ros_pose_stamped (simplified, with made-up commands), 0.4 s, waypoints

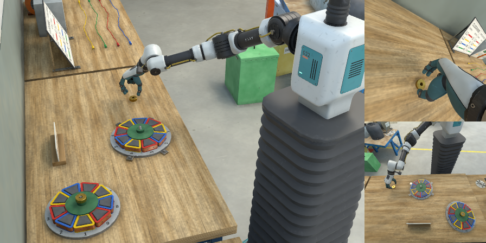R 337 -758 50, -1 0 -100, 63 -78 0, 47, tips 15 16 124, 23 78 125, 6 78 125, -10 40 66, -21 39 59. Base. Camera 1057 851 1093, -43 -70 -57, -85 52 0
pose: {position: {x: 0.3372, y: -0.7584, z: 0.0497}, orientation: {x: 0.943, y: 0.333, z: -0.004, w: 0.001}}
gripper: {position: 0.0467}
thumb: {thumb_x: 0.0151, thumb_y: 0.0162, thumb_z: 0.1240}
index: {index_x: 0.0234, index_y: 0.0778, index_z: 0.1251}
middle: {middle_x: 0.0063, middle_y: 0.0781, middle_z: 0.1248}
ring: {ring_x: -0.0099, ring_y: 0.0403, ring_z: 0.0657}
little: {little_x: -0.0214, little_y: 0.0392, little_z: 0.0591}
base: {forward: 0.0000, left: 0.0000, turn_left: 0.000}

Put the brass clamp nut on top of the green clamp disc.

pose: {position: {x: 0.3309, y: -0.7660, z: 0.0478}, orientation: {x: 0.954, y: 0.300, z: -0.001, w: -0.002}}
gripper: {position: 0.0490}
thumb: {thumb_x: 0.0151, thumb_y: 0.0146, thumb_z: 0.1240}
index: {index_x: 0.0234, index_y: 0.0785, index_z: 0.1250}
middle: {middle_x: 0.0063, middle_y: 0.0788, middle_z: 0.1249}
ring: {ring_x: -0.0099, ring_y: 0.0403, ring_z: 0.0653}
little: {little_x: -0.0210, little_y: 0.0392, little_z: 0.0585}
base: {forward: -0.0001, left: 0.0000, turn_left: 0.000}
